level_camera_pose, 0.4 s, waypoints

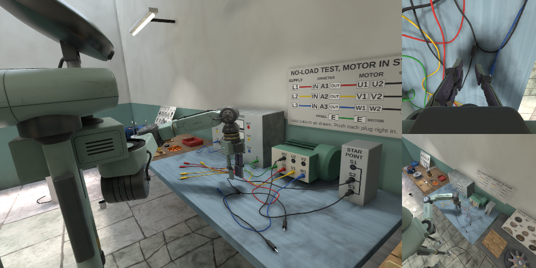R 111 368 810, 3 100 -6, -88 0 -48, 26. Base. Camera 437, -2 23 97, 100 8 0
R528592452503600494412500452026 B500500500

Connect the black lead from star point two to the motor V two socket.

R531591446504600492412500452026
